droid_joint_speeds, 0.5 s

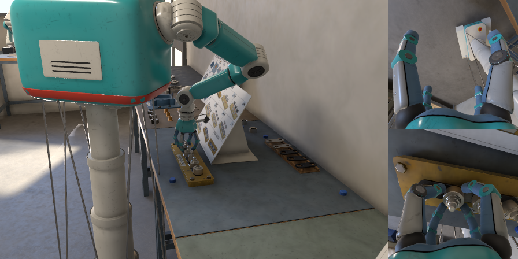R joints 52 44 -98 110 44 -60 -83, 298 -183 42, 6 5 -100, -99 8 -6, 39, tips 0 -26 123, 27 0 123, 0 27 123, -25 0 123. L joints 53 59 -68 129 -110 86 18, 323 228 222, -1 0 -100, 50 -87 -1, 126, tips 0 73 123, 73 0 123, 0 -73 123, -73 0 123. Torso joints 669. Base. Camera -964 -624 597, 90 29 -34, 30 -95 -1

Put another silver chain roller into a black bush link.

[0.03, 0.03, 0.01, 0.07, 0.03, -0.04, 0.02, 0.65, 0.000, 0.000, 0.000, -0.002, 0.000, 0.000, 0.000, -0.002, 0.000, -0.002, 0.000, 0.000, 0.00, 0.00, 0.00, 0.00, 0.00, 0.00, 0.00, 0.00, 0.000, 0.000, 0.000, 0.000, 0.000, 0.000, 0.000, 0.000, 0.000, 0.000, 0.000, 0.000, 0.000, 0.000, 0.000, 0.000]
